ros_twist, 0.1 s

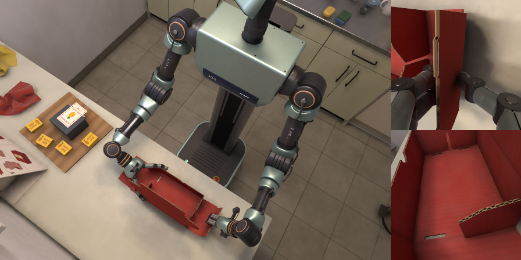R 504 -92 52, 1 88 -47, 99 -7 -13, 126, tips 0 -85 139, 12 78 143, -12 80 143. L 506 207 63, 0 -47 -88, 0 88 -47, 0, tips 0 7 145, 12 -7 147, -12 -8 146. Base. Camera 715 147 1244, -40 -17 -90, -53 84 8

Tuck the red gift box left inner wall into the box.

right_twist: {linear: {x: 0.000, y: 0.000, z: 0.000}, angular: {x: 0.00, y: 0.00, z: 0.00}}
right_gripper: {position: 0.126}
right_thumb: {thumb_x: 0.000, thumb_y: 0.064, thumb_z: 0.027}
right_index: {index_x: 0.000, index_y: -0.050, index_z: 0.019}
right_middle: {middle_x: 0.000, middle_y: -0.051, middle_z: 0.017}
left_twist: {linear: {x: 0.000, y: -0.052, z: 0.071}, angular: {x: 0.00, y: 0.00, z: 0.00}}
left_gripper: {position: 0.000}
left_thumb: {thumb_x: 0.000, thumb_y: 0.000, thumb_z: 0.000}
left_index: {index_x: 0.000, index_y: 0.000, index_z: 0.000}
left_middle: {middle_x: 0.000, middle_y: 0.000, middle_z: 0.000}
cmd_vel: {linear: {x: 0.000, y: 0.000}, angular: {z: 0.00}}
